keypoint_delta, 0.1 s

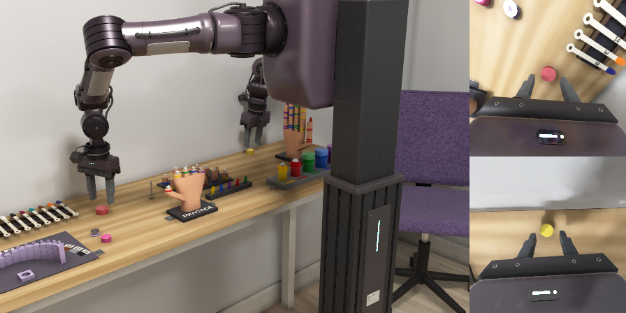R 58 557 1848, -13 98 14, 71 -1 70, 48. L -374 558 1335, 0 100 0, -89 0 46, 52. Base. Camera 1364, 0 31 95, 100 1 0

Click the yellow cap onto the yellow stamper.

R498506501 L500506501 B500500500
